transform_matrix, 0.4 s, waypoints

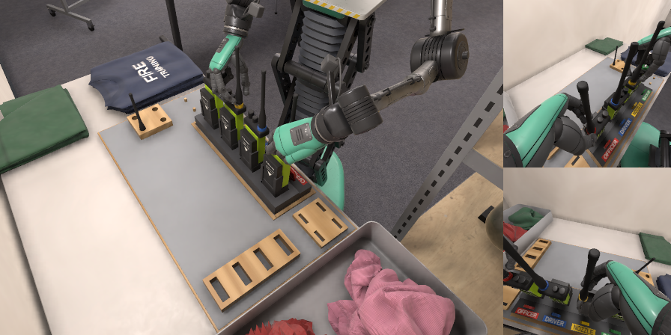R 388 -5 231, 2 48 -88, 91 -36 -17, 26, tips 15 27 125, 24 67 126, 6 68 126, -10 40 60, -22 40 53. L 446 191 231, -42 -25 -87, -73 66 16, 25, tips 14 -26 124, 24 -67 125, 6 -67 125, -10 -41 59, -22 -40 53. Base. Camera 888 441 786, -48 -39 -79, -63 78 0
right matrix: 0.404 0.915 0.023 0.388 0.799 -0.365 0.478 -0.005 0.446 -0.175 -0.878 0.231; gripper: 0.026; thumb: 0.015 0.027 0.125; index: 0.024 0.067 0.126; middle: 0.006 0.068 0.126; ring: -0.010 0.040 0.060; little: -0.022 0.040 0.053
left matrix: -0.535 -0.735 -0.417 0.446 -0.710 0.658 -0.249 0.191 0.458 0.163 -0.874 0.231; gripper: 0.025; thumb: 0.014 -0.026 0.124; index: 0.024 -0.067 0.125; middle: 0.006 -0.067 0.125; ring: -0.010 -0.041 0.059; little: -0.022 -0.040 0.053
base: 0.000 0.000 0.000

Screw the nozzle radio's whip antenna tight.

right matrix: -0.344 0.869 -0.356 0.390 0.822 0.462 0.333 -0.005 0.454 -0.178 -0.873 0.231; gripper: 0.027; thumb: 0.015 0.027 0.124; index: 0.024 0.068 0.126; ring: -0.010 0.040 0.065; little: -0.021 0.040 0.056
left matrix: -0.161 -0.950 -0.267 0.446 -0.876 0.263 -0.405 0.192 0.455 0.168 -0.874 0.231; gripper: 0.026; thumb: 0.014 -0.026 0.125; index: 0.024 -0.067 0.126; middle: 0.006 -0.068 0.125; ring: -0.010 -0.041 0.063; little: -0.021 -0.039 0.059
